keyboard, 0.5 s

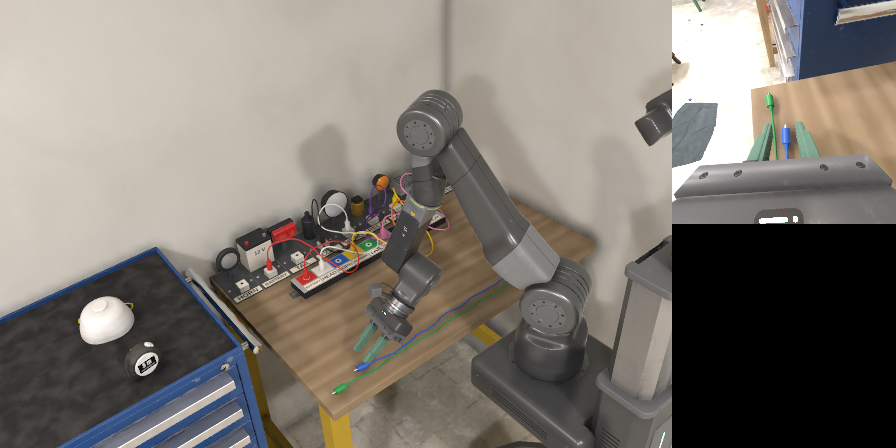R -45 1151 1060, -64 69 -35, -48 0 88, 32. Base. Camera 1205, -6 59 80, 100 9 0

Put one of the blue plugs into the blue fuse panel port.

> a2 f1
